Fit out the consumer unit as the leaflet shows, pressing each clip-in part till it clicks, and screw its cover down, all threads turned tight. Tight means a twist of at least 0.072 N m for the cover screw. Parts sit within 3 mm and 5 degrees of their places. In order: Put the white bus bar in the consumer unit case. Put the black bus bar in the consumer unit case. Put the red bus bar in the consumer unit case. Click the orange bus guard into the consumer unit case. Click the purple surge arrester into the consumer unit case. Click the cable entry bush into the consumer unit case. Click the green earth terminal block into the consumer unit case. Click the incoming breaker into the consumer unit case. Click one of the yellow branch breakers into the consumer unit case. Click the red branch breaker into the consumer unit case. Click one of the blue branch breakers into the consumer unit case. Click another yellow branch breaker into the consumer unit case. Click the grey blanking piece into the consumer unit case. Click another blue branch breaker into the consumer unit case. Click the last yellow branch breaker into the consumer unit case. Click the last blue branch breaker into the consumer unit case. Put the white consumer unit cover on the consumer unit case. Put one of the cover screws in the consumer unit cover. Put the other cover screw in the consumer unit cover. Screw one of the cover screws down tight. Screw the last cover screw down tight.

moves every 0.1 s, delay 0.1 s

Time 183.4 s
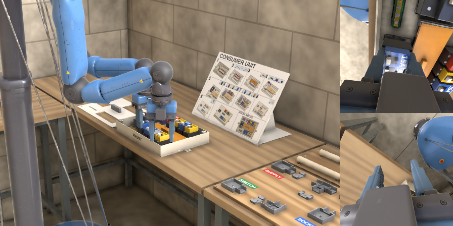C521 R494682665500600500400500507054e421646690 L477700741499600500580501559043e408643782

L501504501498500503500
L500506500
L499506500500500499500
L499506500501500498500
L499508499502500497500
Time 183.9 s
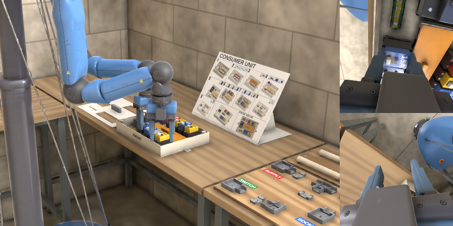C521 R494682665500600500400500507054e421646690 L477702742497600498580504559043e409643783

L499510499502500497500
L499513499501500498500
L500515499
L500515499
L500514500
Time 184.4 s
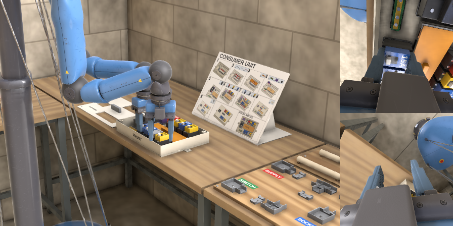C521 R494682666501600500400501507054e421646690 L476703742500600500580500559043e409643782

L500510500
R502501499 L500505500
L500500499
L500496499
hold
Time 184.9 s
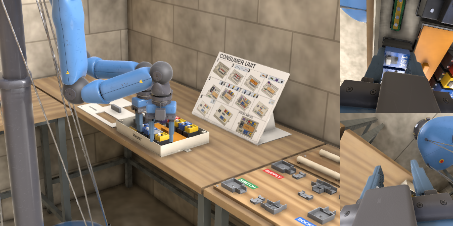C521 R494682665500600500400500507054e421646690 L476703742500600500580500559043e408644783

hold
hold
hold
L500496499500500500511
hold
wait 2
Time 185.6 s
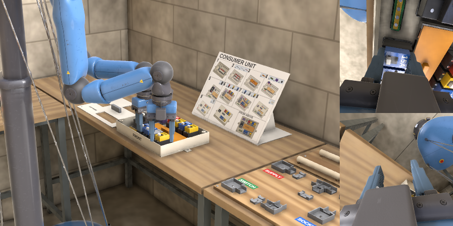C521 R494682665500600500400500507054e421646690 L476703742500600500580500559043e408644783

hold
hold
L499499501
L499486502
L498474506500504500500
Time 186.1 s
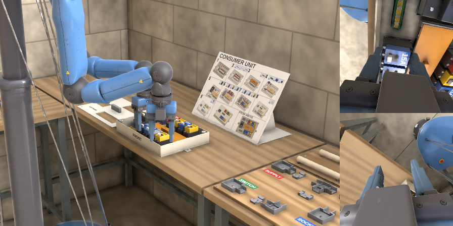C521 R494682665500600500400500507054e421646690 L476701741500600500581500559054e408644783

L491474519500520500500
L485480532500536500500
L482489538500544500500
L481497540501546500500
L482500540501547500500
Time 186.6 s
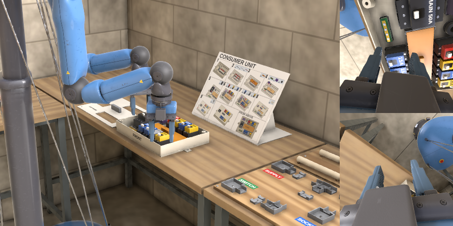C521 R494682665500600500400500507054e421646690 L470690756500600500600500508054e396646790

L482500539500547500500
L482500539500547500500
L482500539501547500500
L482501538501546500500
L483501538501545500500
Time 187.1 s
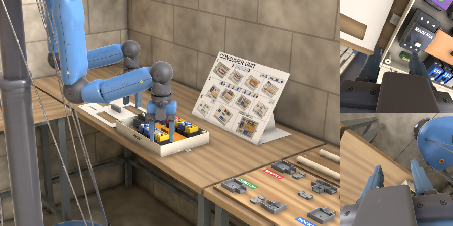C521 R494682665500600500400500507054e421646690 L459690778501600499568499426054e381646795

L484500537501544500500
L484500536501543500500
L484500535501542500500
L484500535501541500500
L485501535501541500500
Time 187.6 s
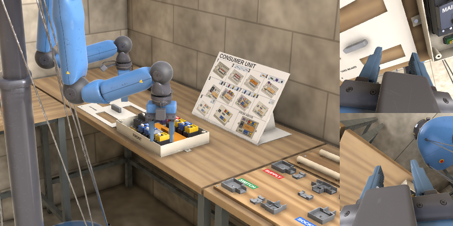C521 R494682665500600500400500507054e421646690 L450690798501600499491499400054e371644791

L485502534501541500500
L484504535501540500500
L484512536501537500500
L485521533501532500500
L491526520501518501500
